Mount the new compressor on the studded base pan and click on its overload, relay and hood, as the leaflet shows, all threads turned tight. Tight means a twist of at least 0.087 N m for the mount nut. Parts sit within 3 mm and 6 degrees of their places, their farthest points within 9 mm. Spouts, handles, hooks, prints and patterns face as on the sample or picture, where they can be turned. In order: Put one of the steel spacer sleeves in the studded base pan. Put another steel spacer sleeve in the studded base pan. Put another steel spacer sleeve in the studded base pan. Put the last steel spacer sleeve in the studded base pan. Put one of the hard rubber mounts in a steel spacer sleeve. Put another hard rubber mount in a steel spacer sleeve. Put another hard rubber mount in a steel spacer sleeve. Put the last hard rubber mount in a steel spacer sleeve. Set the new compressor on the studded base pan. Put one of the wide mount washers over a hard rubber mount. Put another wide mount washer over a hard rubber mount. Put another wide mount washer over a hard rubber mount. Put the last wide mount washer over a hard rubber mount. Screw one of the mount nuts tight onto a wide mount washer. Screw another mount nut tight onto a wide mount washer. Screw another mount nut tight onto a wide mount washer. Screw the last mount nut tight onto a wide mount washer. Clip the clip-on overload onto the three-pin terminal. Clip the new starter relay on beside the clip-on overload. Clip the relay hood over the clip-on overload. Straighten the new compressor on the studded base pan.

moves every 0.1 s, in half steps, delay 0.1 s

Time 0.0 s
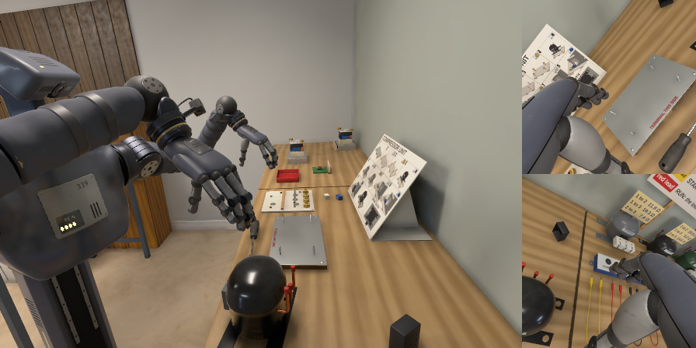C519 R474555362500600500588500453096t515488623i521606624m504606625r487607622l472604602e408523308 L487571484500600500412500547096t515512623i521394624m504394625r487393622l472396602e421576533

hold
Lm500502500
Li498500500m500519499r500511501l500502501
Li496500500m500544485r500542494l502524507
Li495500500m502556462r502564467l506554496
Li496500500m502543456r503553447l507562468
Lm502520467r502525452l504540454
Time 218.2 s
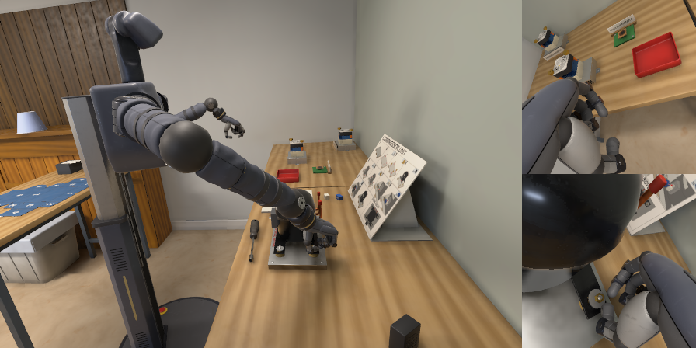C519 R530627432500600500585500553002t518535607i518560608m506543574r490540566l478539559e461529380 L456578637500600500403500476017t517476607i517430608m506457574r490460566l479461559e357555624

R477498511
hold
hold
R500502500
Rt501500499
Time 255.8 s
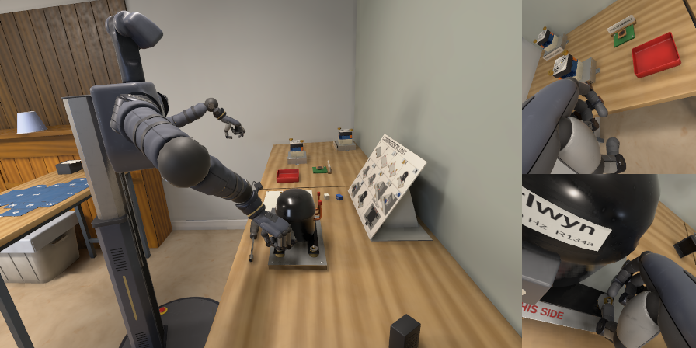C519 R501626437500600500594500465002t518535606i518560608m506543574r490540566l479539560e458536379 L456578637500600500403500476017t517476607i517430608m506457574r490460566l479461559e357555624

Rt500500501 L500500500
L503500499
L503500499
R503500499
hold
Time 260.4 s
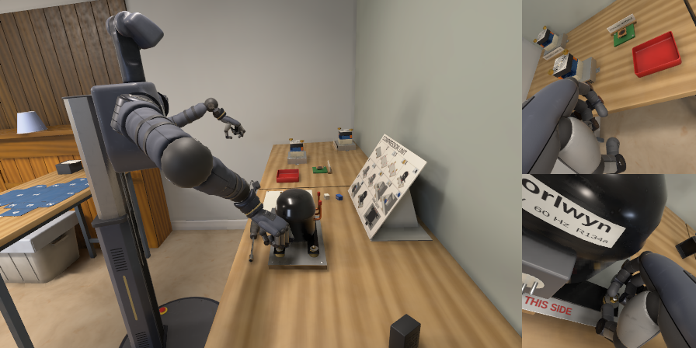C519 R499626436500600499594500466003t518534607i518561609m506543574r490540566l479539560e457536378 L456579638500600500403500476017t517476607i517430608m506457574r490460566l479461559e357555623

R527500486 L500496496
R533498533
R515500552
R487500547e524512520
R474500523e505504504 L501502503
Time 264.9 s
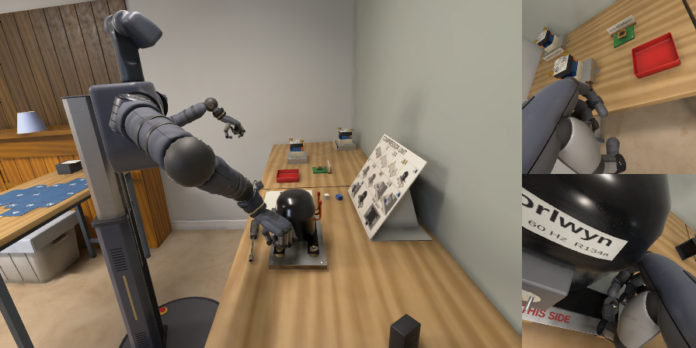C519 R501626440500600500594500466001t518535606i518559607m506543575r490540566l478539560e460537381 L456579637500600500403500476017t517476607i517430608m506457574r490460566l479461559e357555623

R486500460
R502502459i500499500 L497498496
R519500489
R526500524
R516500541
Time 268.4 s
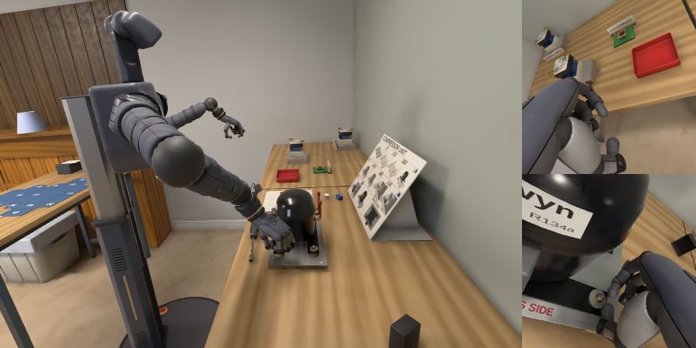C519 R502626435500600500594500465002t516535607i518559608m506543575r490540566l478539560e458535378 L456578637500600500403500476017t517476607i517430608m506457574r490460566l479461559e357555623

R503500539
R487500532t507501500
R479500508 L500502504
R478502476t505501499i501496498
R490502464t501500500i501494497
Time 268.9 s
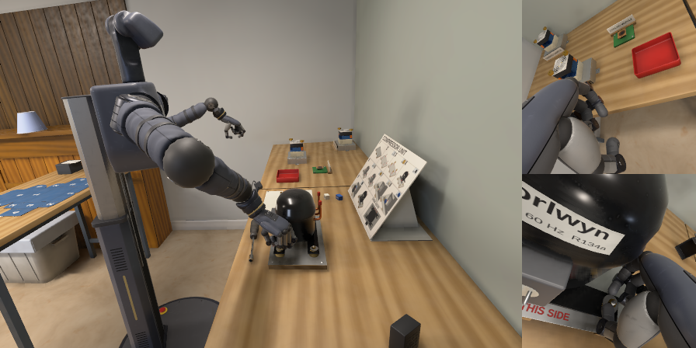C519 R501626437500600500594500466004t518535606i517564610m506543575r490540566l478539560e458536379 L457579638500600500403500476017t517476607i517430608m506457574r490460566l479461559e357555623

R508500475t499500500i501493497
R520498505 L500498496
R521500535i500499500
R505500540i500501501
R486500533t507501501i500502501
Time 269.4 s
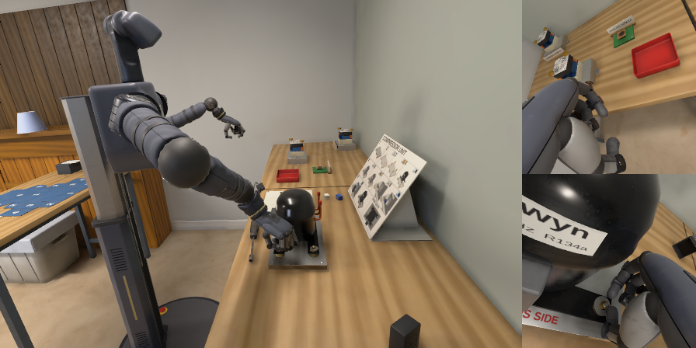C519 R502626437500600499594500465001t509534606i518558607m506543575r490540566l478539560e459536380 L456578636500600500403500477017t517476607i517430608m506457574r490460566l479461559e357555624

R478500509 L500502504
R480500473t504501500 L497502505
R497500461t501500500
R511502459t499500500e488484488 L499496493
R517504479e509492504 L501494489
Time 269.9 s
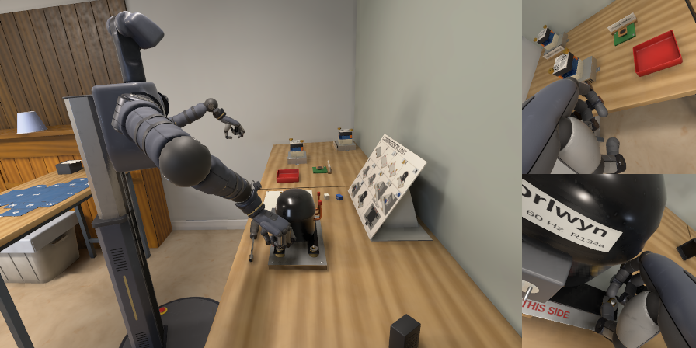C519 R501626436500600499594500466002t519534607i519559608m506543575r490540566l478539560e458535378 L456579638500600499403500476017t517476607i517430608m506457574r490460566l479461559e357555623

R519500520i499500500 L502494492
R506500534
R491500529t502503499 L503504508
R479502497
R479500465t501501500 L496498498
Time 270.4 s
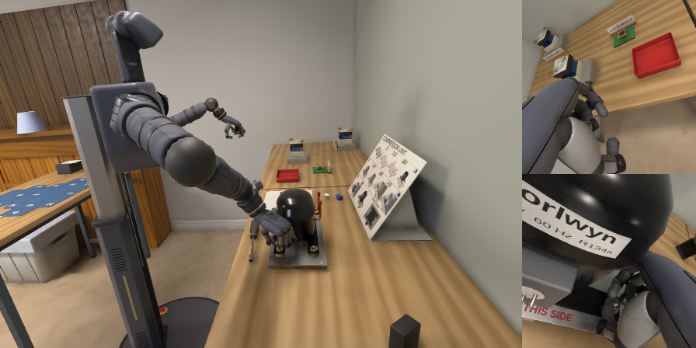C519 R500626439500600500594500466001t517535606i518559608m506543575r490540566l478539560e460537380 L457579638500600500403500476017t517476607i517430608m506457574r490460566l479461559e357555624

R495500460
R508504460t500499500
R515504483
R520500523 L501498494
R508500526 L504502500
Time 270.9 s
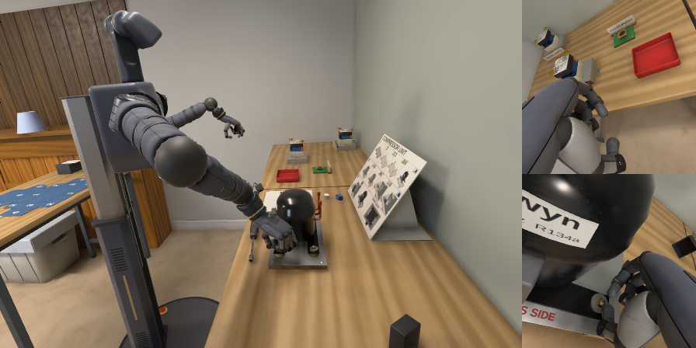C519 R502626435500600499594500465002t514534606i518559608m506543575r490540566l478539560e459536379 L456578636500600500403500477017t517476607i517430608m506457574r490460566l479461559e357555623

R494500513t504501500
Rt507501500 L499502506
Rt506502500
hold
R498500499
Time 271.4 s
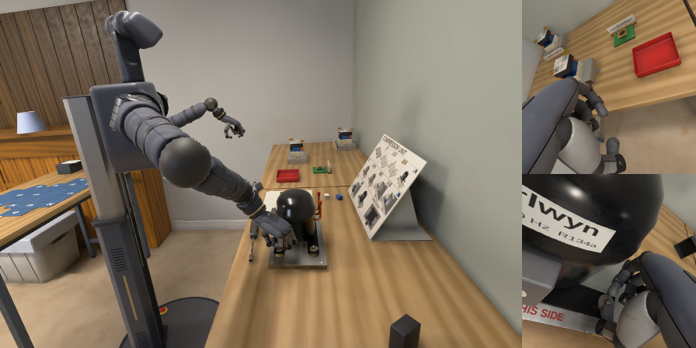C519 R501626437500600500594500465003t519534607i518561609m506543575r490540566l478539560e459536379 L456578637500600500403500476017t517476607i517430608m506457574r490460566l479461559e357555623

R497500501 L503502499
R497500512i501497498
R492500521t500502499i501496498
R486500502t499501500
R481500475t498500500i501492497
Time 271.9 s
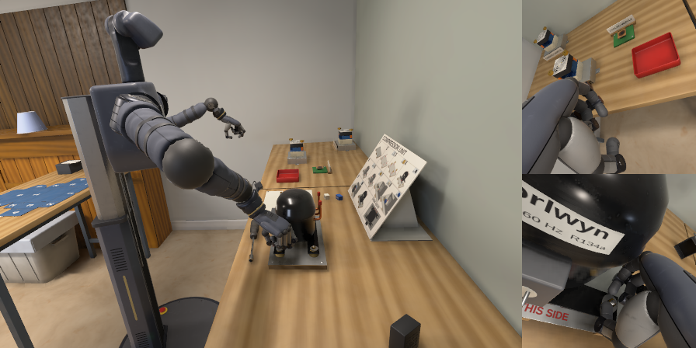C519 R501626438500600500594500465003t520536606i518565610m506543575r490540566l478539560e459537380 L457578637500600500403500476017t517476607i517430608m506457574r490460566l479461559e357555623

R491500467t498499500i501491496e480482482
R511500481i501491496
R526498510
R523500535i500501500
R505498540i499503502
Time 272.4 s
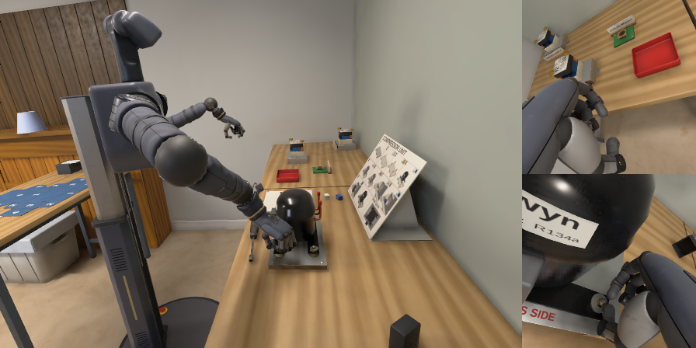C519 R502626436499600499594500465001t512533606i519555606m506543575r490540566l478539560e459536379 L456578637500600500403500476017t517476607i517430608m506457574r490460566l479461559e357555623

R487498532i499504502
R481500502t508501500 L500502504
R480502468t502500500
R496502458
R509504462t499500500 L499496493
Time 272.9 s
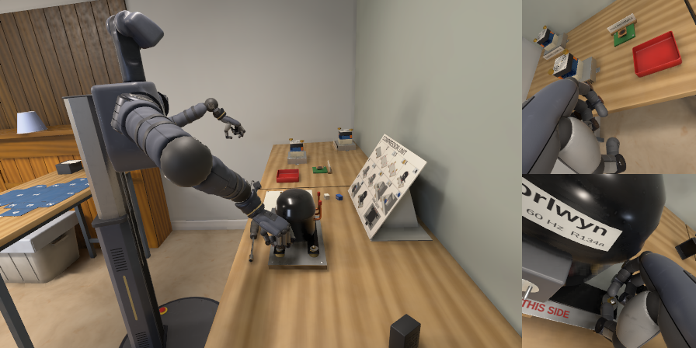C519 R500626436500600499594500466002t519535606i518560607m506543575r490540566l478539560e457536378 L456579638500600500403500476017t517476607i517430608m506457574r490460566l479461559e357555623

R519500498i500499500
R522500533
R506498543e529508523
R488498534
R480500504t507501500i500499500 L500502504
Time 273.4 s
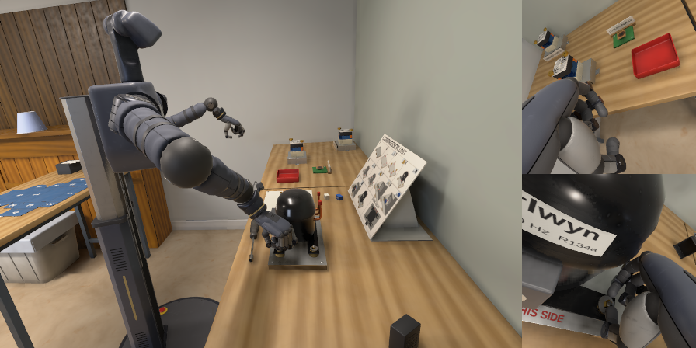C519 R501626439500600500594500465002t516534606i518559608m506543575r490540566l478539560e460537381 L456578637500600500403500477017t517476607i517430608m506457574r490460566l479461559e357555623

R480502468t502501500
R495500460t500501500
R506504463t499500500 L498496495
R520500501
R522500533
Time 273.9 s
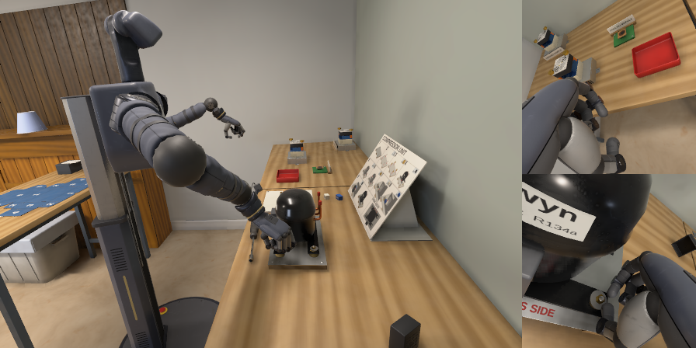C519 R501626434500600500594500465002t517535607i518559608m506543575r490540566l478539560e458535378 L456578636500600500403500476017t517476607i517430608m506457574r490460566l479461559e357555623

R508500530
R494498513t506501500
R492500503t509502500 L499502502
Rt505502499 L497500501
Rt501501500
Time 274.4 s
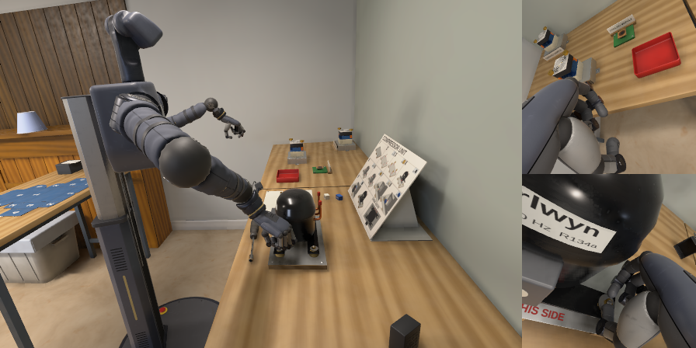C519 R501626437500600500594500465001t519535606i518559608m506543575r490540566l478539560e459536379 L456578637500600500403500476017t517476607i517430608m506457574r490460566l479461559e357555623

R499500497 L503500499
R499500497t499500500 L503500499
Rt499496500i500504500
Rt498494500i499507500
Rt499494500i499507499
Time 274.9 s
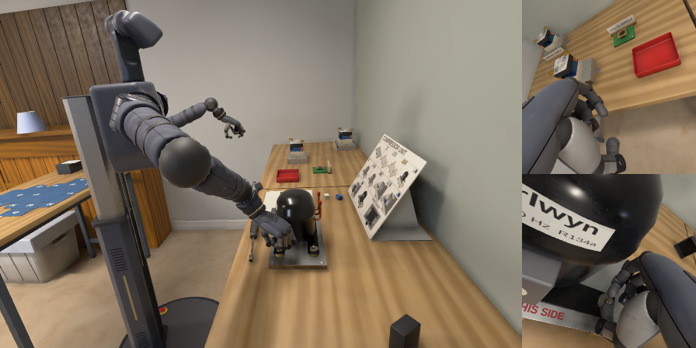C519 R501626437500600500594500465006t518532606i518562608m506543575r490540566l478539560e458536379 L456578637500600500403500476017t517476607i517430608m506457574r490460566l479461559e357555623

Rt499497500i499503500
hold
R500494500
R500486500i500499500
R502472496
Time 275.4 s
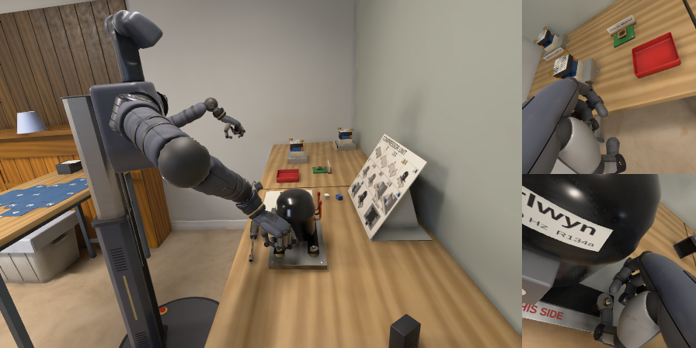C519 R501625437500600500594500465010t517529606i517565608m506543575r490540566l478539560e458536379 L456578637500600500403500476017t517476607i517430608m506457574r490460566l479461559e357555623

R503458490500498500500
R509442476500488500500
R514428460500478500500
R520418445500470500500
R520414439502468501500
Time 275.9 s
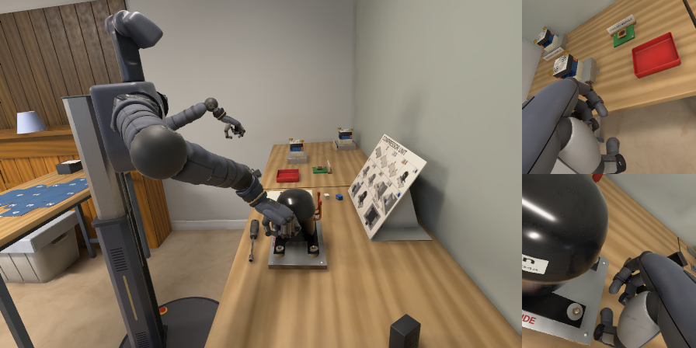C519 R504609429500600499598500479010t517529606i517565608m506543575r490540566l478539560e445526370 L456578637500600500403500476017t517476607i517430608m506457574r490460566l479461559e357555623

R521416437502466501500
R522420440501466498500
R524424441501466498500
R525426439500466500500e438492486
R521434441500470500500e454498494
